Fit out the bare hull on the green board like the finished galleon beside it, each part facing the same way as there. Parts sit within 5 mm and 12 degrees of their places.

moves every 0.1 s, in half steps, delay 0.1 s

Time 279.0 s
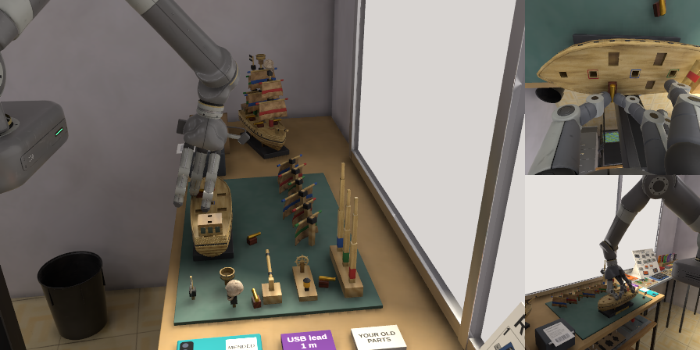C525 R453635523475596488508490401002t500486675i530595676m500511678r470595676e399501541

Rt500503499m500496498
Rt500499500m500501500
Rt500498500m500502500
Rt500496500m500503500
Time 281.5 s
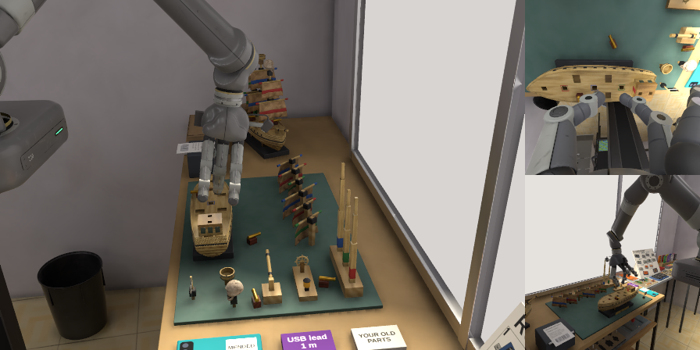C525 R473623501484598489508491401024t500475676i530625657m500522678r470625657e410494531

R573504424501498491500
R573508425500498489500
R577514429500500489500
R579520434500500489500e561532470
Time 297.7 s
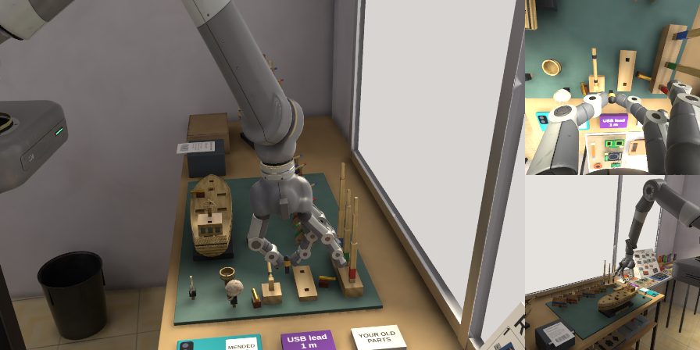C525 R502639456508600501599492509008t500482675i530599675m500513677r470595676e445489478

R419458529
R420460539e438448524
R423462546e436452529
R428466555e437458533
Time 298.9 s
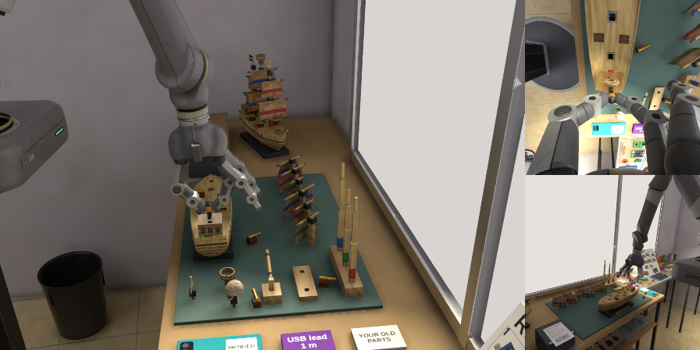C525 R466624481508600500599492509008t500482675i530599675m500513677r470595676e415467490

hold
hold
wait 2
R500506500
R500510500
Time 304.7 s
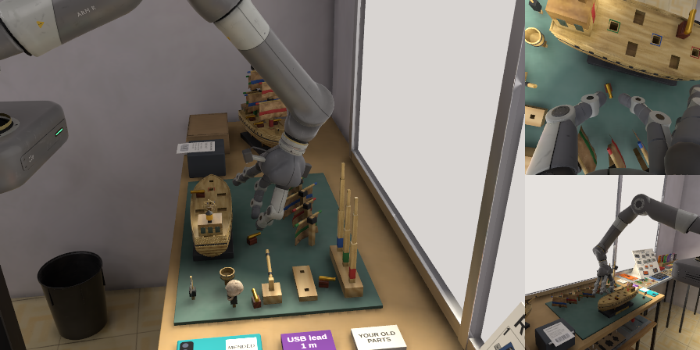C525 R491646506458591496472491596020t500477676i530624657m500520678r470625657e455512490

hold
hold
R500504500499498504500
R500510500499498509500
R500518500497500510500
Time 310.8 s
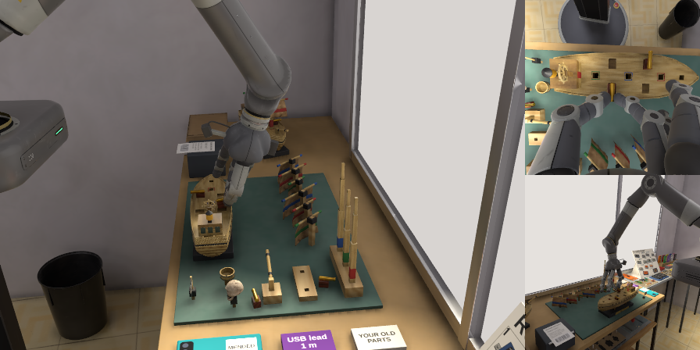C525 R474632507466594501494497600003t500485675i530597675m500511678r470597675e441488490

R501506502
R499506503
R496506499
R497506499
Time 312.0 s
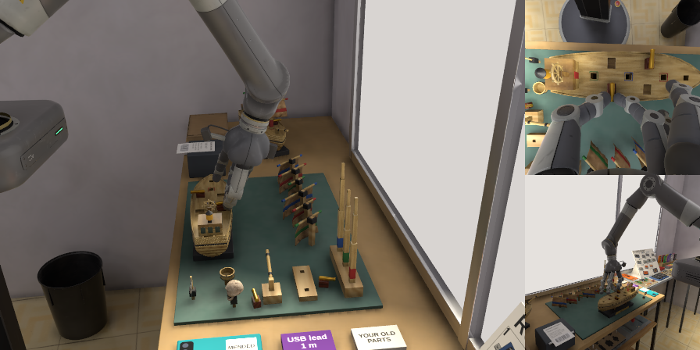C525 R474635507467594499494498600003t500485675i530597675m500511678r470597675e441490491

Rt500499500m500501500
Rt500497500m500503500
Rt500496500m500504500
Rt500496500m500504500
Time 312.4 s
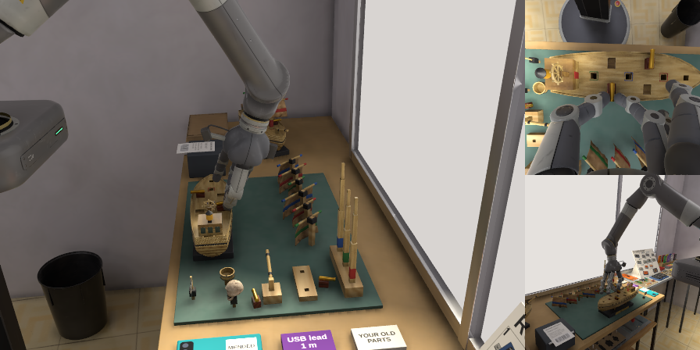C525 R474635507467594499494498600007t500483676i530597675m500513679r470597675e441490491

Rt500498500i500510495m500504500r500510495
Ri500519489r500519489
Ri500520488r500520488
Ri500516489r500516489
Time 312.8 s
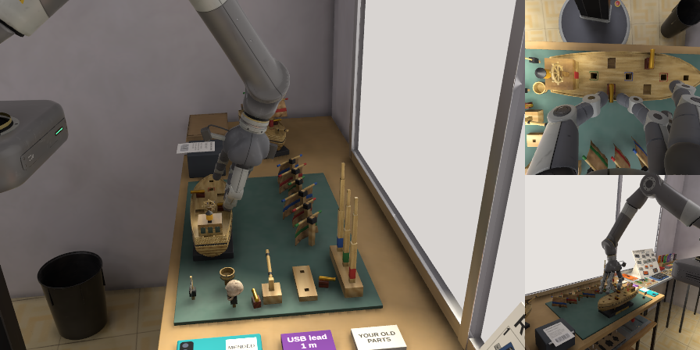C525 R474635507467594499494498600014t500480676i530606671m500517678r470606671e441490491

Ri500510492r500510492
Ri500506494r500506495
Ri500504496
Rr500502498
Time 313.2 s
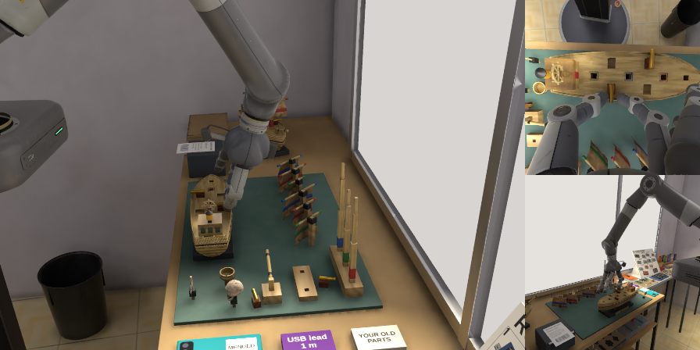C525 R474635507467594499494498600015t500480676i530622659m500518678r470622659e441490491

Rr500501499
R500492500
R499478498r500503497
R502470493499508498500t500494500m500506499
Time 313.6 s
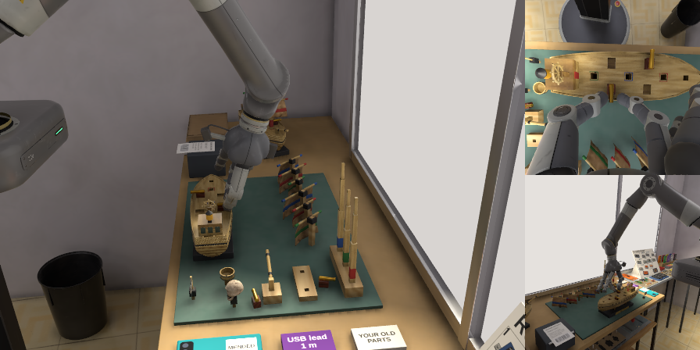C525 R474634507467594499494498600015t500480676i530624657m500518678r470623659e440488491

R505470485501522496500
R513478466499538492500m500505500
R525486438498554488500e485474469
R531494419497566486500i500501500e489478463
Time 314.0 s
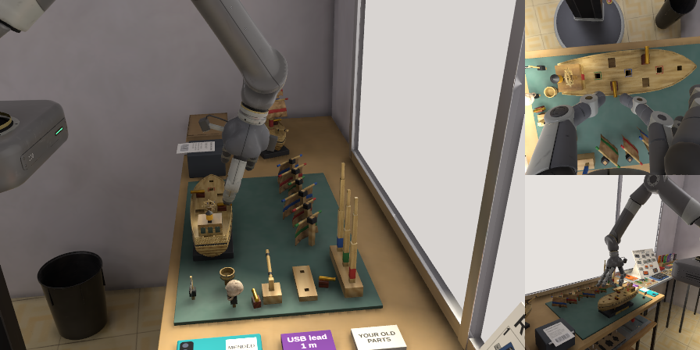C525 R477628502472596505515499599025t500475676i530624657m500523678r470623659e437482486

R535502407497570486500e495484461
R538508402493570486500e501490466
R538514402491570486500e506498475
R538518404490570489500
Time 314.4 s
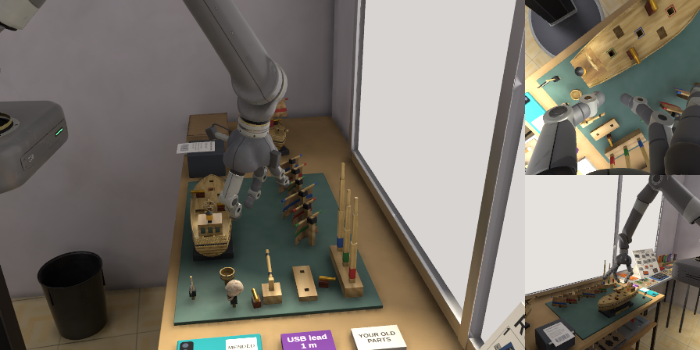C525 R484629484486598513558498581026t500474676i530625657m500524678r470623659e437480479

R537522406488568489500
R537526413486568490500
R533532425485564493500
R523532445488554496500
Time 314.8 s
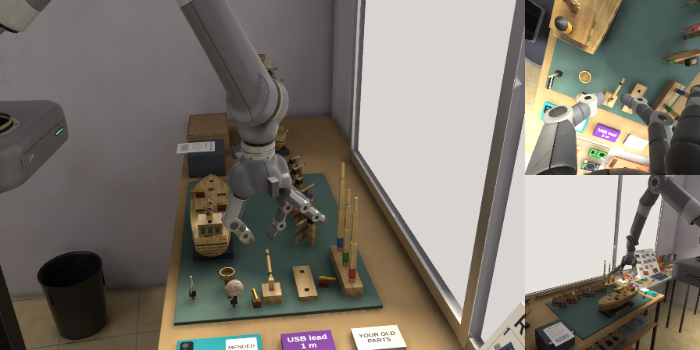C525 R493633463499600508592497540026t500474676i530625657m500524678r470623659e440483477

R515526469490538497500
R506516487493522498500
R501508497
hold
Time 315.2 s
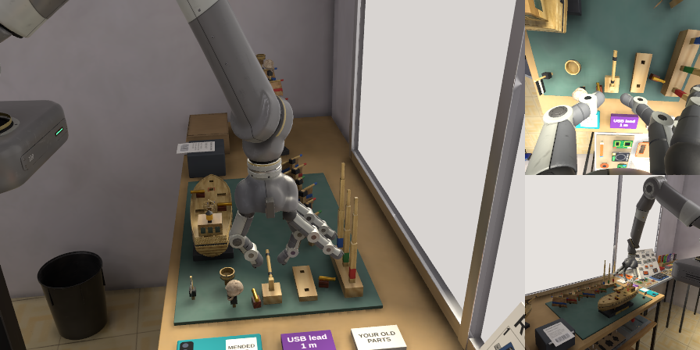C525 R497639455503600501600497509026t500474676i530625657m500524678r470623659e444489481

hold
hold
hold
hold
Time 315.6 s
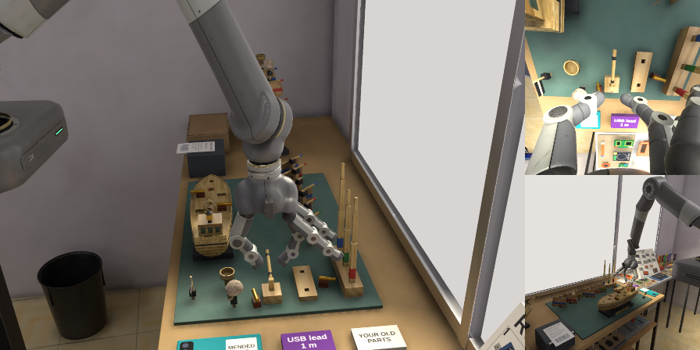C525 R497639455503600500599497510026t500474676i530625657m500524678r470623659e444489481

hold
R500514500500502500500
R500528500
R500540500
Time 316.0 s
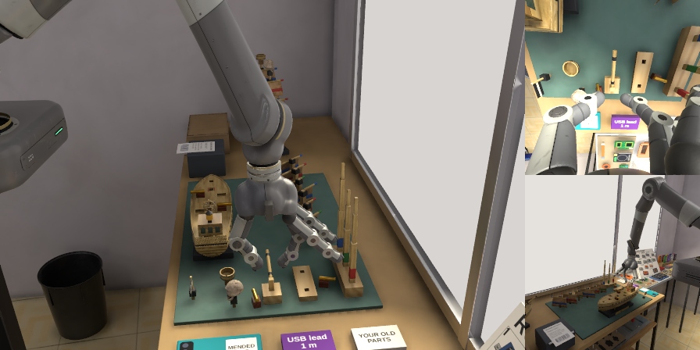C525 R496641455503600500600497509026t500474676i530625657m500524678r470623659e445490481

R500544500
R500536500
R500524500
R500510500
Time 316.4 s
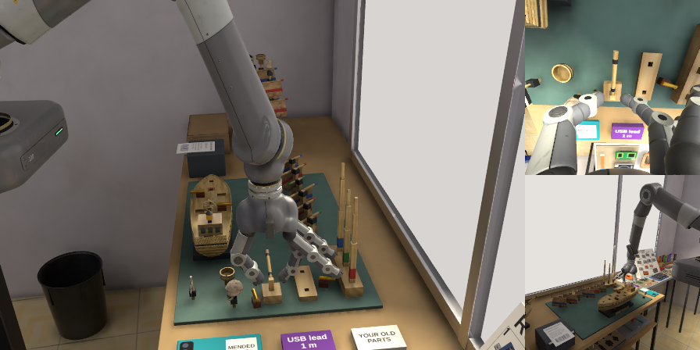C525 R497650455503600500600497509026t500474676i530625657m500524678r470622659e450497479

hold
hold
Rt500504500m500496500r500502498
Rm500495500
Rt500505500m500495500
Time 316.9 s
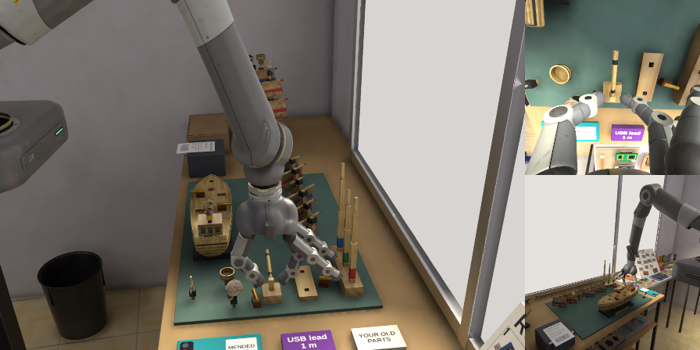C525 R497650455503600500600497509023t500475676i530625657m500522678r470622659e450497479

Rt500504500m500495500
Rt500504500m500495500
Rt500504500m500495500
Rt500504500m500495500
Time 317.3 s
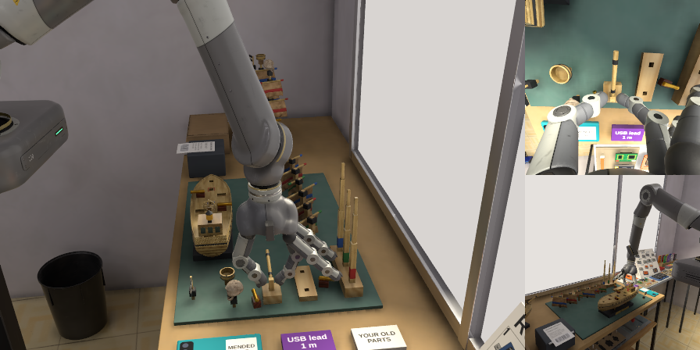C525 R497650455503600500600497509011t500481676i530625657m500516678r470621660e450497479

Rt500504500m500495500
Rt500504500m500495500
Rt500503499m500493497
Rt500510495i500496503m500482491r500499500
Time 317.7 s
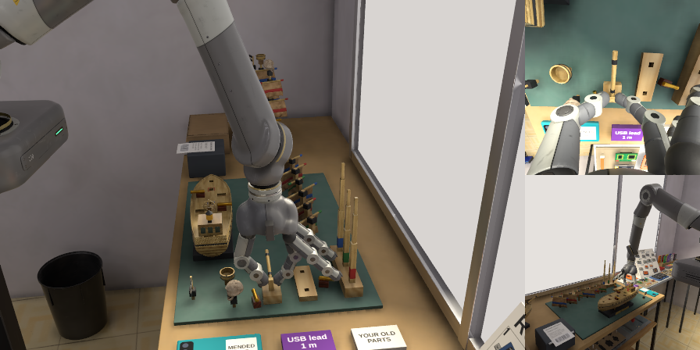C525 R497650455503600500600497509007t500483676i530625657m500513679r470621660e450497479

Rt500518491i500493506m500472484r500496503
Rt500520490i500493506m500470483r500493506
Ri500492506m500470484r500494504
Ri500492506r500496503
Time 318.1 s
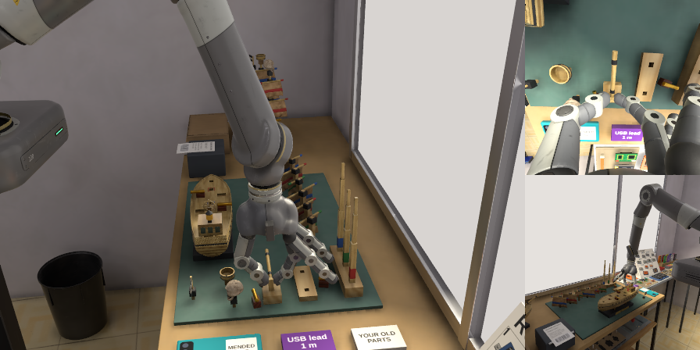C525 R497650455503600500600497509003t500485675i530618662m500511677r470614666e450497479

Ri500492506r500496503
Ri500492505r500494504
R498498501i500492505r500497502
R498486501i500493504e492492507
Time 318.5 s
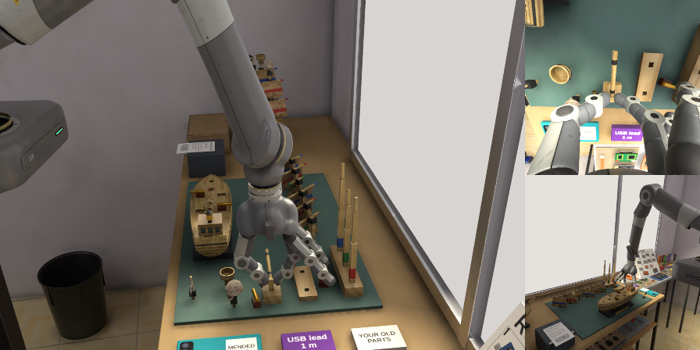C525 R497650455503600500600497509003t500485675i530608670m500511677r470608671e450497479

R500472500i500492504r500499500e487482511
R498458501e481472511
R496452506i500494503r500498501e474468511
R492454526502500499500t500519492i500494503r500495503e467466522
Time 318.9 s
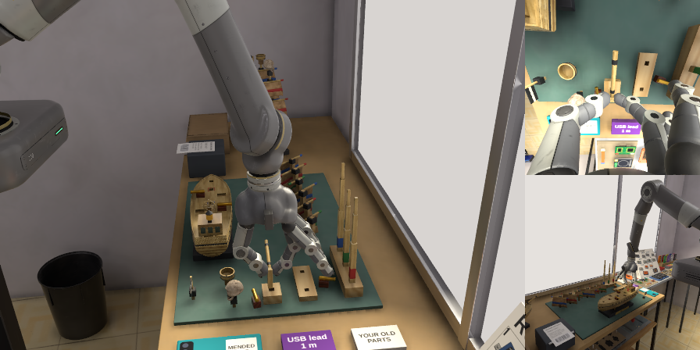C525 R496644455503600500600497509003t500485675i530600674m500511677r470606671e447493481

R485456548e463466534
R479460573
R476464587
R473468592501500502500
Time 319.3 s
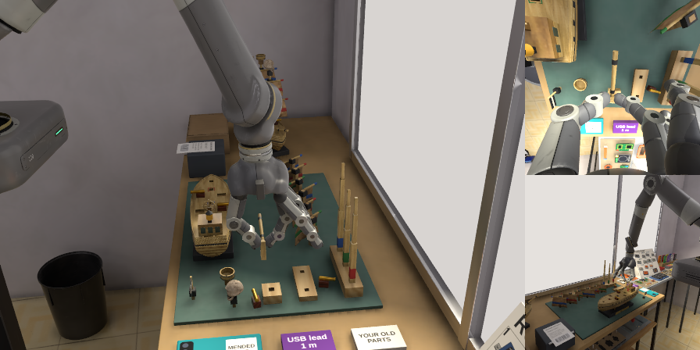C525 R492633470504600501600496509003t500485675i530595676m500511678r470601674e436484490

R474472594503500501500
R474476594
R474478596
R472480597
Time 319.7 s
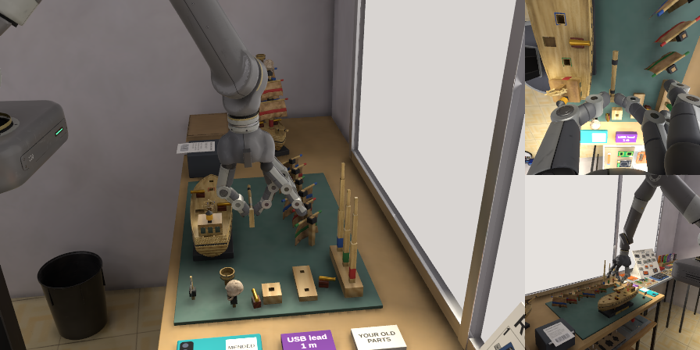C525 R487628488504600502600496509003t500485675i530595676m500511678r470601674e428480498

R470484595503500501500e453492546
R467486594e454492544
R464486595e454492539
R463488594502500499500e454494537
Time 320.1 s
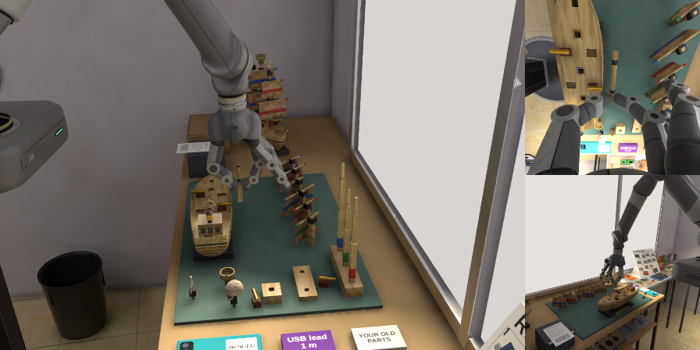C525 R479624510503600503600497509003t500485675i530595676m500511678r470601674e418478508

R460492590
R455496590
R452500587503498501500
R449506579
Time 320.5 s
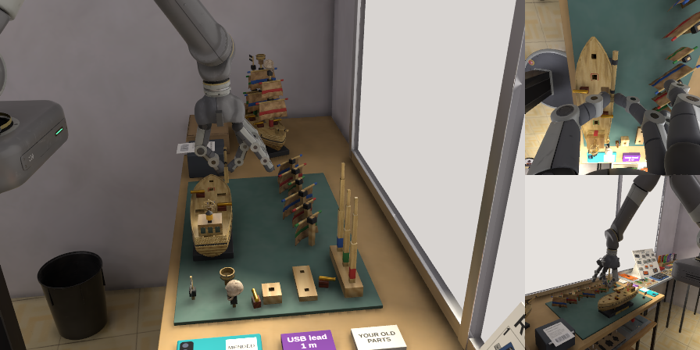C525 R470623530503600504600496509003t500485675i530595676m500511678r470601674e407477516

R452514568502500499500
R463520547502500499500
R479522524
R492514507503500501500
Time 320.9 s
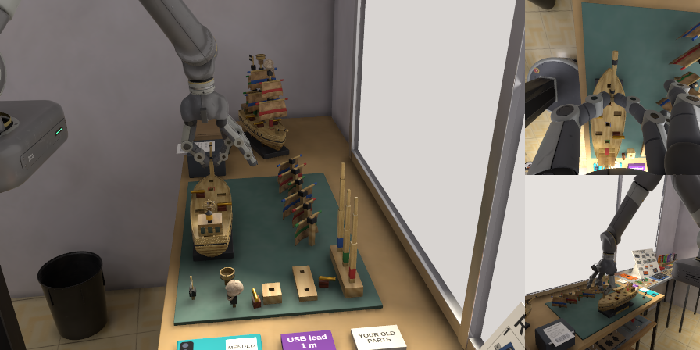C525 R461626543504600505600496509003t500485675i530595676m500511678r470601674e401479522

hold
hold
hold
hold
hold
